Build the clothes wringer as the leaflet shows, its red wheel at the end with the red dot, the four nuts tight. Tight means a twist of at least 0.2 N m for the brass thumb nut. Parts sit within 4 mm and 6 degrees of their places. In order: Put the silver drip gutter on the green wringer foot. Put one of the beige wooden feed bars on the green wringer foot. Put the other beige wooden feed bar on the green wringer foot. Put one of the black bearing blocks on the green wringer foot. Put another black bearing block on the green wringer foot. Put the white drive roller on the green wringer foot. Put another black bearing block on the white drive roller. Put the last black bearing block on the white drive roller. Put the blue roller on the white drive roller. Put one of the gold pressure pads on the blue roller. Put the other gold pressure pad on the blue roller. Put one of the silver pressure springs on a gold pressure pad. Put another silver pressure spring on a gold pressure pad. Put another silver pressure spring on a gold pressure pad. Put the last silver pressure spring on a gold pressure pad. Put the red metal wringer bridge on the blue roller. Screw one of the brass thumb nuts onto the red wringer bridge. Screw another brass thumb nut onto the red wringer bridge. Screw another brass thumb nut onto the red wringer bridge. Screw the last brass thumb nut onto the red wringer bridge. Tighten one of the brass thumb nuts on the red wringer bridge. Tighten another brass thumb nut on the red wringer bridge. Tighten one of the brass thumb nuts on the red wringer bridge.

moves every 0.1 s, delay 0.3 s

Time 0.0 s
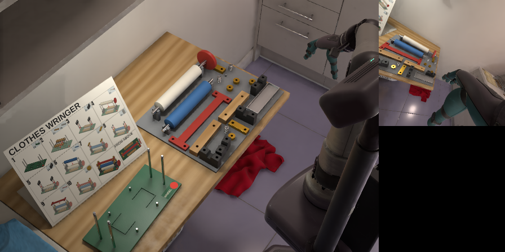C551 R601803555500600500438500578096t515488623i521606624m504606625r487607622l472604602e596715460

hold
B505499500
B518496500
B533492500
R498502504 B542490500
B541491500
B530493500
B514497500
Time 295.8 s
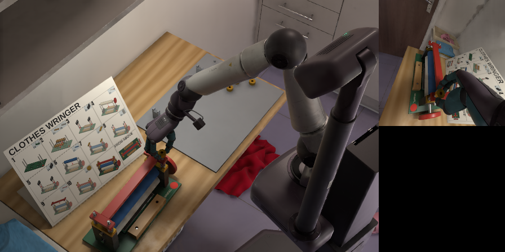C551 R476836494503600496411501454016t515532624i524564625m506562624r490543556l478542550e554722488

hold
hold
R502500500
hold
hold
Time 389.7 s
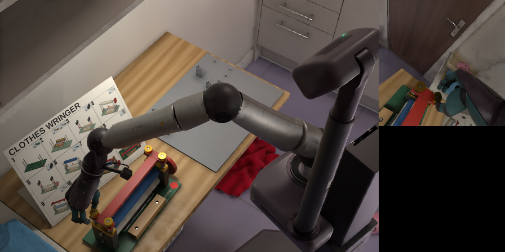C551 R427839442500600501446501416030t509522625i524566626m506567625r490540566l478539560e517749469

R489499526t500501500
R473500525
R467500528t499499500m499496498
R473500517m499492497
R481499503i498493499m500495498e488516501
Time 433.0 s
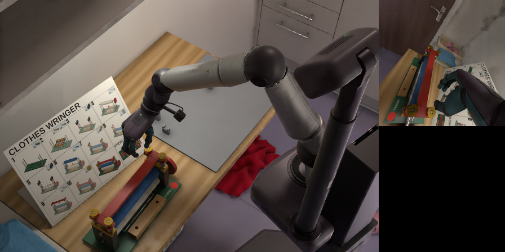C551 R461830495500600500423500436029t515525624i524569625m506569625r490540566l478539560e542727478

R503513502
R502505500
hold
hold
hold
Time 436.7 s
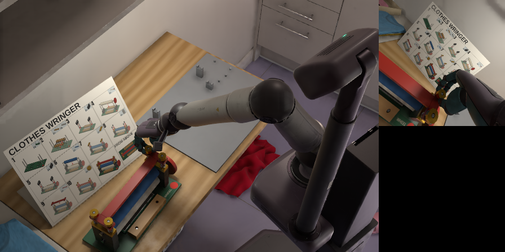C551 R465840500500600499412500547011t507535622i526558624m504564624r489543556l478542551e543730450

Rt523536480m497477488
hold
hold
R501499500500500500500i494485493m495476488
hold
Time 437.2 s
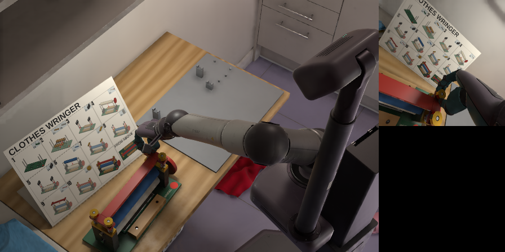C551 R465840500500600500423500564012t506535622i526558623m510566624r489543556l478542551e540741432

hold
hold
Rt523537480m502478489
Rt516525490i498490496m502485494
Rt504506499i499497499m500496499
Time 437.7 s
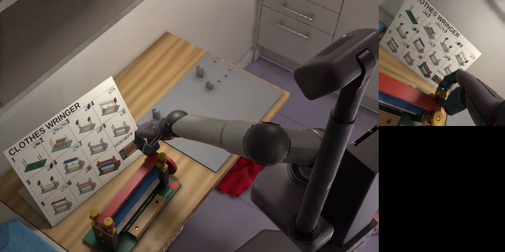C551 R464840499500600500422500563012t506534622i523559624m503565624r489543556l478542551e541741432

Rt500499500i500501500m499501500
Rt500497500i500504500m499503500
Rt502493500i500507500m500505500r500500501l500500501
Rt507491501i500509501m501506500r500499502l501498503
Rt508494501i499509501m503502500r500498506l501497504
Rt506498501i500503501m503498500r500499504l500499503
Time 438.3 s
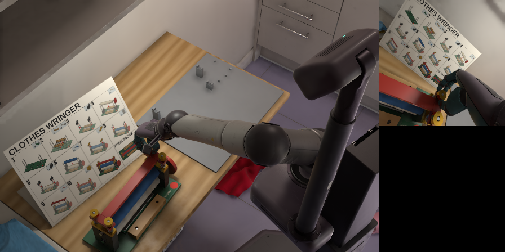C551 R464840499500600500423500563017t505532622i524560624m503567625r489543556l478542551e541741431

R501500500t503500501l500500502
Rt502501501r500500502l500500502
R502498501500498500500
R502494502500494500500r500500502l501500502
R502489503500488500500r500500502
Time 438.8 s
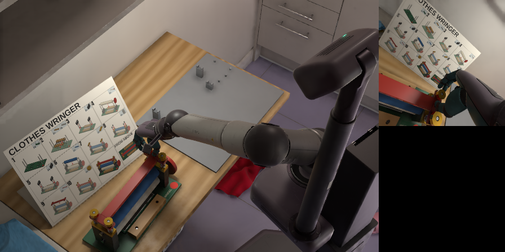C551 R465840500500600500423500564030t514524624i524569625m506569625r490541561l478540555e540741431

R502486502500482500500r500500502l501500502
R502485502500478500500
R504485499500477500500r500499501
R506487497500476500500r500499501l500499501
R509489495500476500500
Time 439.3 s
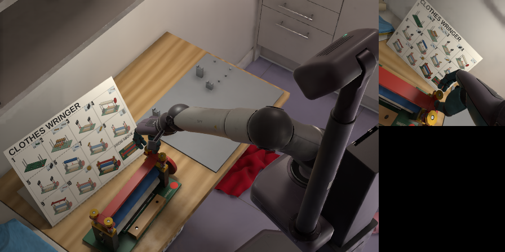C551 R465837500500600500415500553029t515525625i524569625m506569625r490541565l479540558e542736438

R511492494500476501500e518481543
R512495494500476501500e516485538
R512497493500476501500
R512497493500476500500
R512498493500475500500
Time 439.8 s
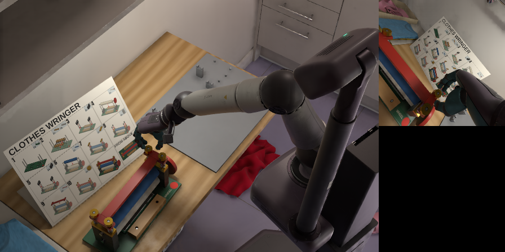C551 R467833499500600500403500522029t515525625i524569625m506569625r490540566l478539560e550725456

R512499493500475500500
R513500494499476500500
R513502494499476500500
R512504494499476500500
R510508495500476500500
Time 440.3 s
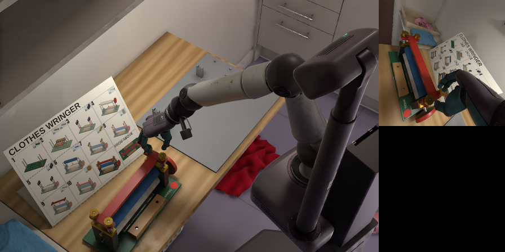C551 R472833496500600501401500488029t515525625i524569625m506569625r490540566l478539560e553722466

R507510496500477500500
R504512498500478500500
R503512499499480500500
R502510500499483500500
R502508500499487500500
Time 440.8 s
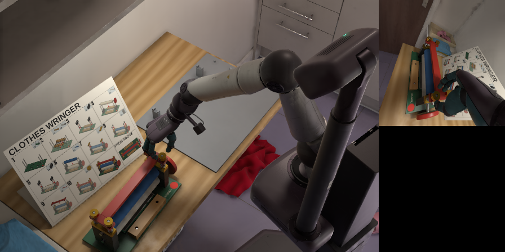C551 R475835494500600501409500459029t515525625i524569625m506569625r490540566l478539560e550723470

R502506500
hold
hold
R501501500
hold
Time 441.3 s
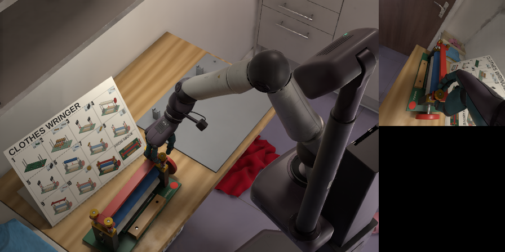C551 R476839494500600500420500440029t515525625i524569625m506569625r490540566l478539560e544726473

hold
hold
Rt500503500i500499501m500499501
R502499499501499500500t500511500i500489501m500489501
R503499499i500488500m500488500
Rt501509498i499495498m500496498
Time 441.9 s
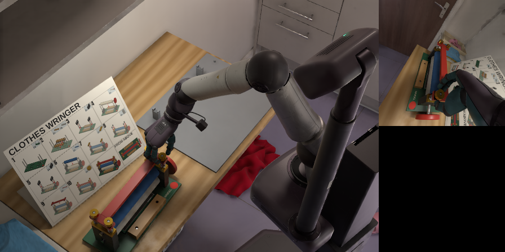C551 R476840494500600500420500439029t515525625i524569625m506569625r490540566l478539560e543726474

Rt503523491i497491495m500493495r500501498l501501498
Rt505536482i496484492m499486491r500500497
Rt506539480i497479492m499482491l501501497
Ri497478491r500500497
Rt507538480i497477492m500481491r500500497l500500498
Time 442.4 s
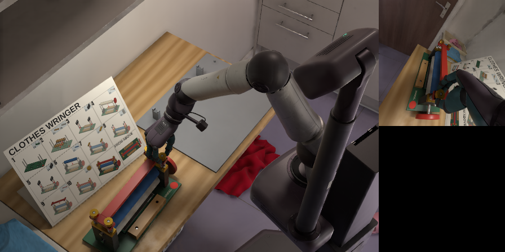C551 R476840494500600501421501439017t514532624i524565626m506564625r490540565l479539559e543726473

R501498499500504501500i496479492r500500497l500500498
R501498499500509501500r500500497l500500498
R501498498500515501500l500501498
R501498499500520500500r500501497l500501498
R501498499500524500500
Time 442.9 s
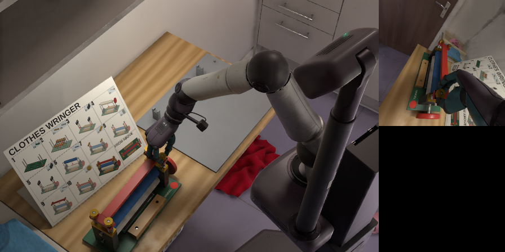C551 R476840494500600501421501439014t514534624i526562625m506563625r490540561l479540555e543726473

R501498499500526500500t509539479l500501498
R500498499500527501500
R500498499500527501500m499480490r500501499
R500498500500527501500
R500498500500527500500
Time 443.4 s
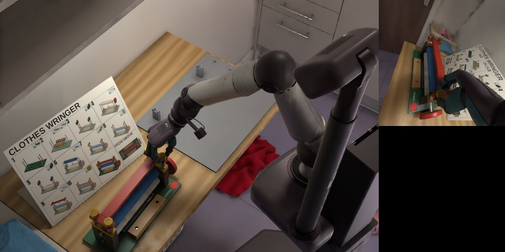C551 R476840494500600500407500462014t512534624i526562625m506563625r490541557l478541552e548724471

R500498501500527500500t513539479r500502499
R500498501501528500500
R500498501501528501500
R500498501501528501500
R500498502500526501500t516539479
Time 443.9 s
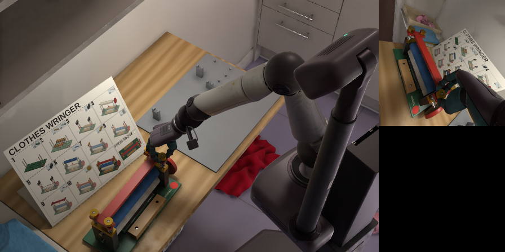C551 R476840493500600500400500497013t509534623i526561625m502563625r490542556l478542551e553722467

R501498502500524500500
R501498502500522500500
R500498500501520500500t517539478i494479490
R500498500501518501500i494478490m503485492
R500498500501517501500
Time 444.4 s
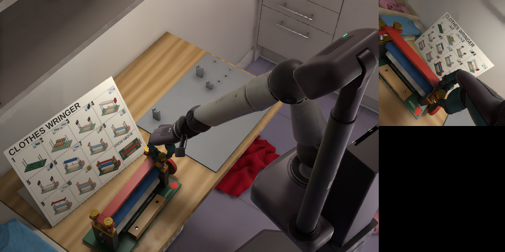C551 R476840493500600500405500532012t508534623i526561625m502561624r490544556l478542551e554722460

R500498500500517501500
R499497499500517500500t519537479i492478490
R499497499500513500500
R499497499501508500500t521536480i489478489m500484492
Rt521534481m500485493
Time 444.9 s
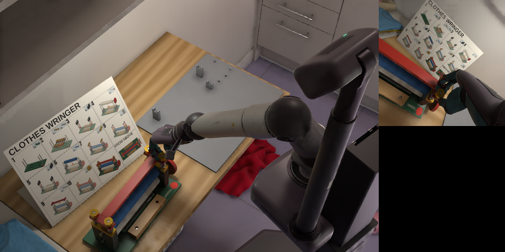C551 R476840494500600500416500555010t508536622i529560625m505561624r490544556l478542551e552731438

Rt522533482i488480490m499486493
Rt522533483i489481491m498486494
Rt522532484
Rt514522491i491487494m500491496
R499497499t504506499i500495498m501498499
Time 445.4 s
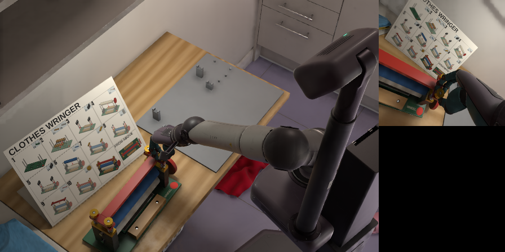C551 R476840494500600501423500564008t508536622i531558624m507561624r490544556l478542551e550738426

R500496499t501499500i504499499m501502500
Rt501497500i504501500m501503500
R500497499t503493500i503505500m501506500r500499501l500500501
Rt507491501i499508501m501509500r500498504l501498503
Rt509492501i495506501m500509500r500499503l501497504
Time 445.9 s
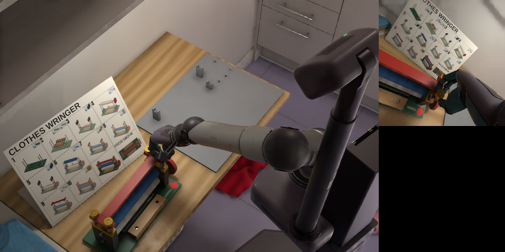C551 R476840494500600501423500564013t506534623i530561624m506562625r490544556l478542551e550739426

Rt505497501m500503501r500498506l501497504
Ri495501500m500497500r500499504l500500504
Rm500496500r500500504
Rt500501500i498500500r500500502l500501503
R501500501r500500502
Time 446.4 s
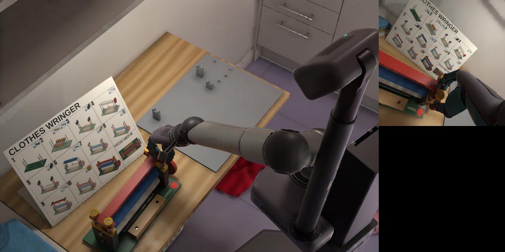C551 R476839493500600501423500564032t515523624i527568625m507573625r490541560l479539555e550739425

Ri499500500r500500502
Rr500500502
Rr500499501
R501499501
hold
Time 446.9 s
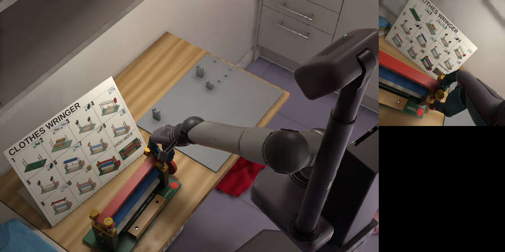C551 R476840494500600501423500564029t515524624i524568625m507569625r490541566l478539559e550739425

hold
R501500501
R500501501
R500502501499493500500
R501502501499483500500
R501500501499474500500
R501499501500469500500e512457591
R500498500500466500500m500502501e510470582
R499498499500462501500
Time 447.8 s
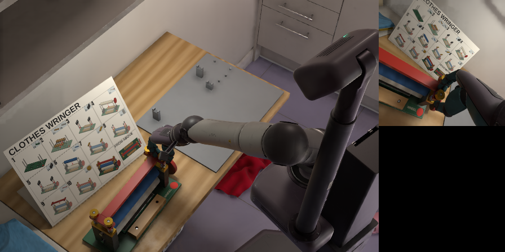C551 R476840494500600500419500559029t515524624i524568625m506568625r490540566l478540559e550735432

R499498498500459501500m501505502
R498498499500454501500m501507502e488501528
R498498498500446501500m501508502
R500499500499439500500m500502500
R502499500499435500500m500499499
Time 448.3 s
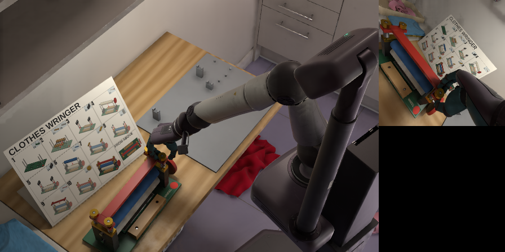C551 R476840494501600500402501522027t515525624i523569625m506564624r490540566l478540559e553722462

R503500501499433500500m500498499
R504501501499433500500
R504501501499433499500m500499500
R504501501499433498500
R503500501499432498500
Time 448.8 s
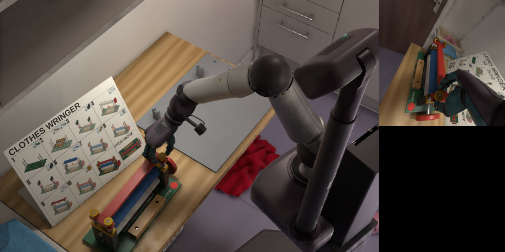C551 R475839494499600501420500439030t515524624i523569625m506570625r490540566l478540559e543727471

R503501501500432498500
R503500501500442499500
R503500501500462499500
hold
R502500500
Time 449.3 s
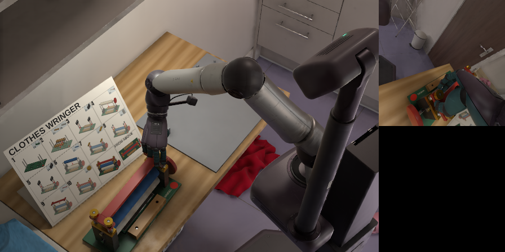C551 R475840494499600500502500400029t515525624i523569625m506569625r490540566l478540559e528737478

hold
hold
hold
hold
hold
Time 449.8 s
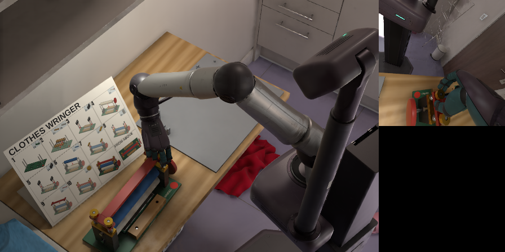C551 R476840494500600500535500406029t515525624i523569625m506569625r490540566l478540559e524741478

R501499499
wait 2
R502499499t500510500i500490500m500490500
Rt500512500i500489500m500488500
Rt501504499i500499499m500498499
Rt502518493i499495497m499494496r500501498l501500499
R502500500t504534484i498487494m499487492r500500497l501500497
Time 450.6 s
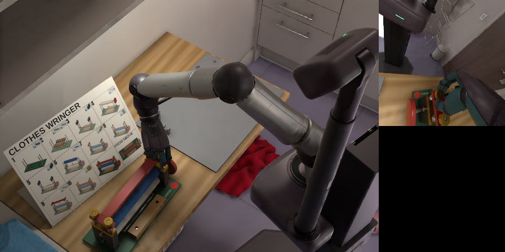C551 R475840494500600500534500406020t515528625i524564626m507564626r490540566l478540559e524741478

Rt505540480i497482493m499482491
Rt505538481r500500497l500500497
Rt505538481i497482493m499481491r500500497
R502498499500503500500l500500498
R502498499500507500500r500500497l501501498
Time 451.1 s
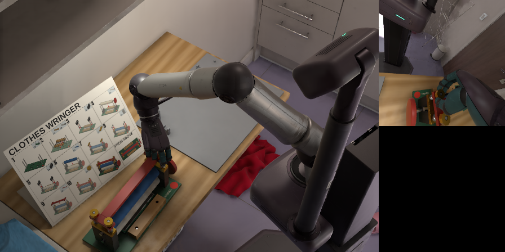C551 R476840494500600500534500406016t515532624i524562624m506563624r491540563l479540557e524741478

R502499499500512500500t505539480l501501498
R503499499500515500500
R503498499499517500500r499501498l500500498
R502498499499516500500
R502498499499516500500
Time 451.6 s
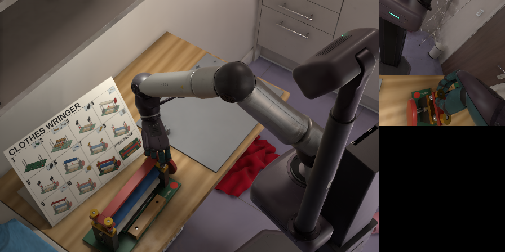C551 R476840494500600501527501404015t514532624i524561624m506563624r491540559l479541553e525740478

R502498498500515500500r500501499l500501499
R502498498500515500500
R501498498500515500500t511538481i496484494r500501499
R501498498500515500500t513539480r500501499
R501498498500514501500
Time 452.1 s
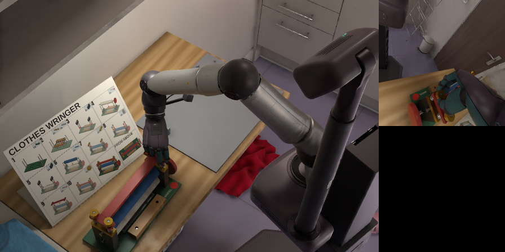C551 R476840494500600500505500400014t510532623i525560624m506563624r490541557l479541551e528738478

R500498499500514501500
R500498499500515501500t516539480m499480490r499501500
R500498499500514500500
R500498499500511500500t519539480
R500498499500508500500
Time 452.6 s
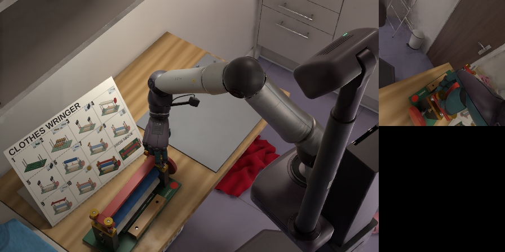C551 R476840494500600500486500401014t507532623i524559624m506563625r490542556l478542551e530736477

R500498499500507501500t521539479
R500498499500507501500
R500498499500506501500t522540479
R500498499500506500500t523540478m497479489
R500498499500506500500
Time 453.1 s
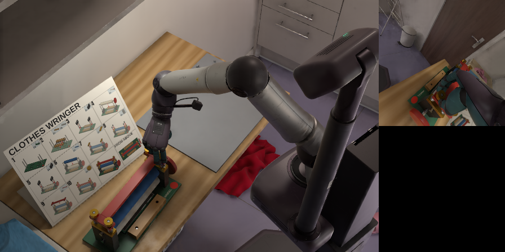C551 R476840494500600500474500404013t506532623i524559624m508564625r489543556l478542551e532734477

R500498500501506500500
R503498499501506500500t522541478i496483493m494479489
R503499499500506500500
R503499499500506500500t522540478m494478488
R503499499500507500500
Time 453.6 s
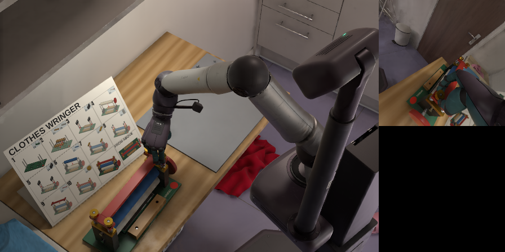C551 R476840494500600500467500406014t508532623i524560624m511563624r489543556l478542551e533733476

R503499499500510500500i498482492m497481490
R503498498500510500500i498480491m503492497
R504498498500508500500i497478490m504496499
Rm503494498
R502499499500499500500i494476489m502491495
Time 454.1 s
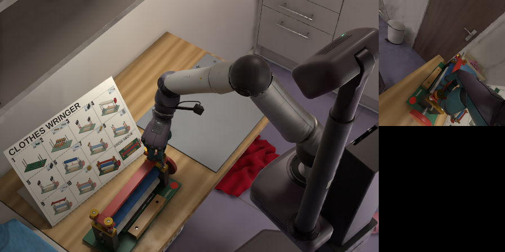C551 R475840494500600500458500409010t509534623i524562625m502555621r489543556l478542551e534732476

hold
hold
Rt517537479i504478492m500493497
hold
Rt516536479i503477491m500496499
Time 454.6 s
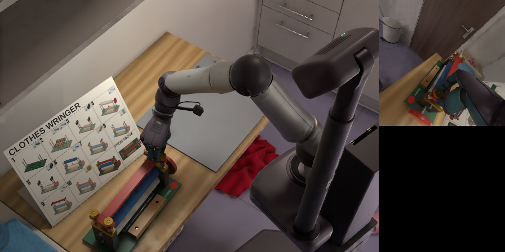C551 R474840495499600500456500410009t513535623i516564625m505554621r489543556l478542551e535732476

R506498496t513530485i501478491m500500501
R507494495t505512496i500491498m500501501
R507488495t499499500i498500500m500502500
R506483496t500497500i499503500m500504500
R505481496t501496499i499504499m500506500
R504485497t502491500i501507499m501513503r500499504l501498502
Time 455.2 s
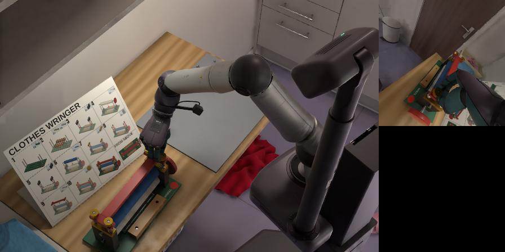C551 R474840495499600501456500410007t515536623i520565625m505550620r489543556l478542551e535732476

R501491500t501492501i503503500m501513504l501498505
Ri503498501m501510504r501497504l501498505
Ri502496500m501505502r500499505l500499502
Rt500500501i502497500m500503501r500499505l500500502
Rr500501503l500500502
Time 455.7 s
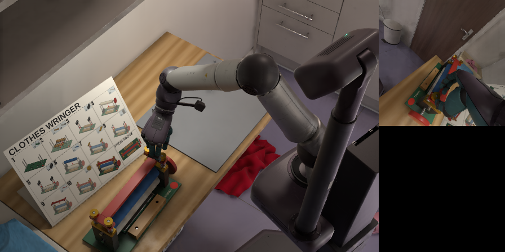C551 R475834494500600500456500410026t515526623i520573625m506563623r490542559l479540553e538730475

Rr500500502
Ri501500500l500500502
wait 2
R502501500500496500500
R503503499500492500500
R503507499500489500500
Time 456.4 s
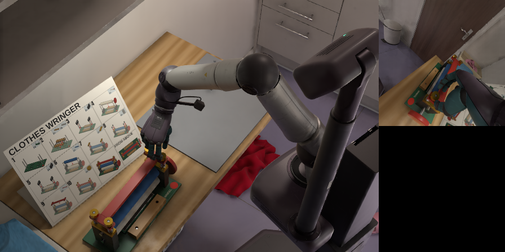C551 R475834494500600500456500410028t515525625i524569625m506568625r490540566l478539558e538730475

R503511499500488500500
R503513500500490500500
R502512500500491500500
R501508500
R501505500
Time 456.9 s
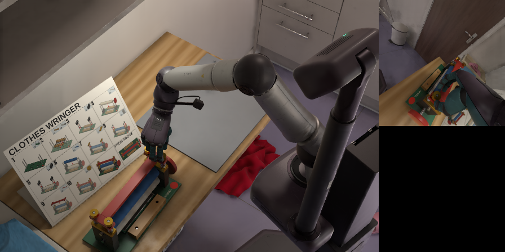C551 R476836494500600500465500406028t515525625i524569625m506568625r490540566l478539559e535731476

hold
R502501500
hold
hold
hold
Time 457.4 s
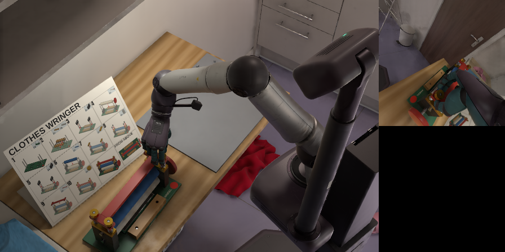C551 R476839494500600500473500404028t515525625i524569625m506568625r490540566l478539559e532734477

Rt500507500i500494500m500495501
R502500500t500505500i500495500m500497501
R502500500499501500500t501512497i499494499m500495499r500500499
Rt503525491i498489496m500489495r500500497l501501498
R502500499t505538482i497481493m499483491
Rt505538480i497480492m499482491r500500497l501501497
Rt504539480i497480492m499481491r500500497
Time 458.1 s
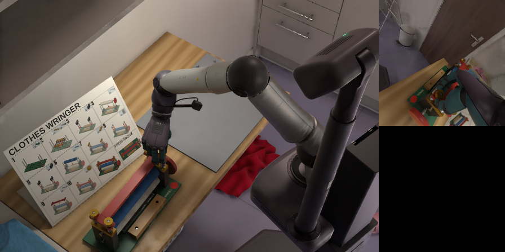C551 R476840494500600500472500404020t515530625i524564625m506565626r490540566l478539559e532734477

Rl500500498
R501499499500501501500r500500497l500500498
R501499499500505501500l500500498
R501499499500510501500r500501497l500501498
R500499499500514500500
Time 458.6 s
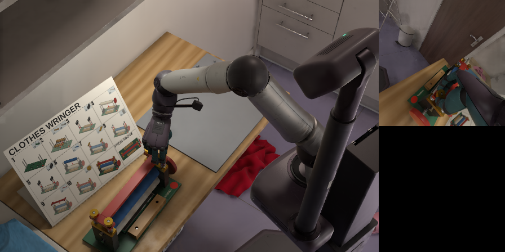C551 R476840494500600500472500404015t515533624i523563625m504563624r490540561l479540555e532734477

R500499499500517500500r500501498l500501498
R500499499500517500500
R500499500501516501500
R500499500501515501500r500501499
R500499500501515501500
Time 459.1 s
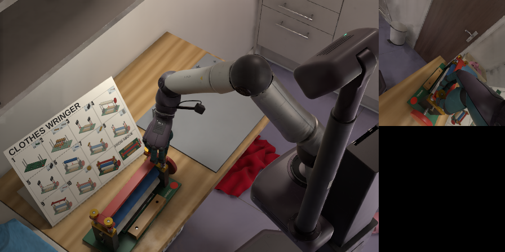C551 R476840494500600499460500408015t513532624i523562625m504564624r490541557l478541552e534732476

R499499500500515500500
R499499500500515500500
R499499500500515500500
R499499500500515501500t512538480r499501499
R499499500500515501500
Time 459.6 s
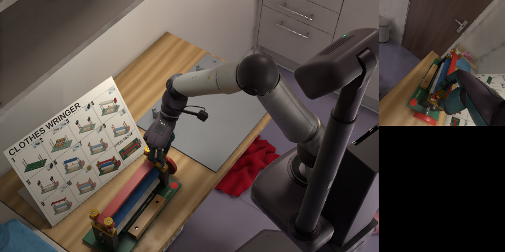C551 R477840494500600500442500419015t510533623i523560624m504565625r490542556l478541551e538730474

R499499500500515501500
R499499501501515500500
R499498501501515500500t516538480i497484493m502480490
R499498501501516500500
R499498501500515501500
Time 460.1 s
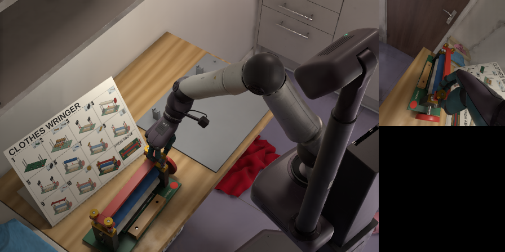C551 R477840493500600499427500432013t507534623i523559624m504564625r490543556l478542551e541728473

R500498501500513501500t519538480m497478490
R500498501500509501500
R499498501501507500500t521538479m498478489
R499498502500507500500
R501499500500500500500t522538479
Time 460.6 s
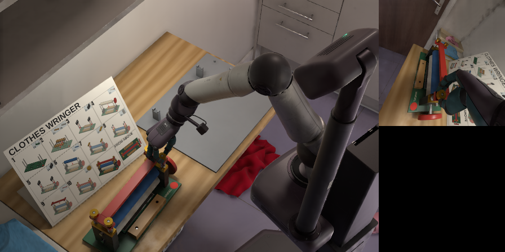C551 R476840493500600500416500446013t506534623i524559624m508565625r490543556l478542551e544726471

hold
Rt523538479
hold
hold
Rt519537482m498479490
